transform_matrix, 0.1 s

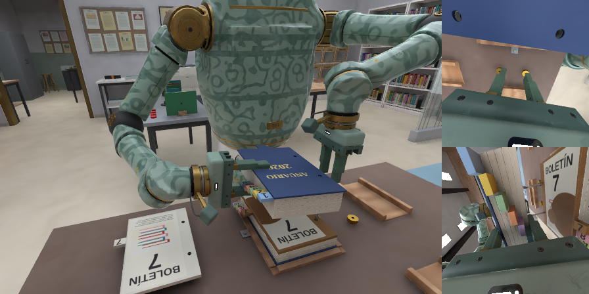R 356 -172 149, 14 99 -8, -1 -8 -100, 48. L 371 12 122, 1 0 -100, -98 22 -1, 38. Base. Camera 713 -401 403, -86 33 -40, 37 93 -3
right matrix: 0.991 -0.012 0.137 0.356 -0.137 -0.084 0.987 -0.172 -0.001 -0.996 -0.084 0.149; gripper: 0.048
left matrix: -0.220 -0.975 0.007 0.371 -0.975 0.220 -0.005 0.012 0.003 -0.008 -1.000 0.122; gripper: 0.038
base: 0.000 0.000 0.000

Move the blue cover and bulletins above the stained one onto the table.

right matrix: 0.964 -0.012 0.265 0.340 -0.265 -0.044 0.963 -0.210 0.000 -0.999 -0.046 0.155; gripper: 0.039
left matrix: -0.220 -0.975 0.009 0.370 -0.975 0.220 -0.005 0.012 0.003 -0.009 -1.000 0.123
